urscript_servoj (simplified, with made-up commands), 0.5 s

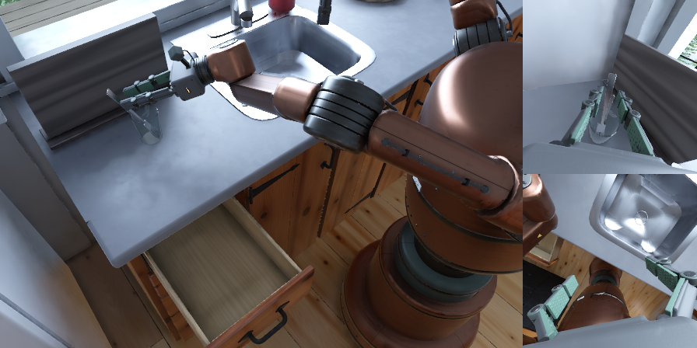R joints 155 71 -117 89 -45 101 -140, 479 -199 1221, 0 0 -100, 0 -100 0, 138. L joints 123 23 -120 74 50 -59 -66, 909 -28 1060, 92 16 -36, 18 -98 0, 32. Torso joints 270. Camera 520 662 1693, 7 -61 -79, -99 -11 0
right: servoj([2.7018, 1.2399, -2.0349, 1.5463, -0.7784, 1.7643, -2.4499])
right: rq_move(0)
left: servoj([2.1495, 0.3994, -2.0900, 1.2892, 0.8666, -1.0267, -1.1450])
left: rq_move(196)
set_torso([0.270])

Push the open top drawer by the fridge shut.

right: servoj([2.7025, 1.2404, -2.0346, 1.5484, -0.7782, 1.7635, -2.4483])
left: servoj([2.2341, 0.4887, -2.1593, 1.5050, 0.8274, -1.0370, -1.0235])
